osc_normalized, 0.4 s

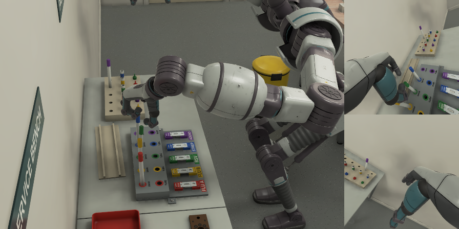R 659 -159 283, 0 0 -100, 100 0 0, 119, tips 21 -14 152, 30 130 154, 6 130 155. L 747 551 173, 4 -4 -100, -75 66 -6, 16, tips 24 -32 133, 26 -84 135, 9 -54 92. Camera 792 1739 1014, -10 -82 -57, -99 11 1

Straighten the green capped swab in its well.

[0.000, -0.001, 0.000, 0.000, 0.000, 0.000, -1.00, 0.000, 0.000, 0.000, 0.000, 0.000, 0.000, 0.000, 0.000, 0.000, 0.002, 0.001, -0.034, 0.008, -0.001, -0.002, 0.72, 0.000, 0.000, 0.000, 0.000, 0.000, 0.000, 0.000, 0.000, 0.000]
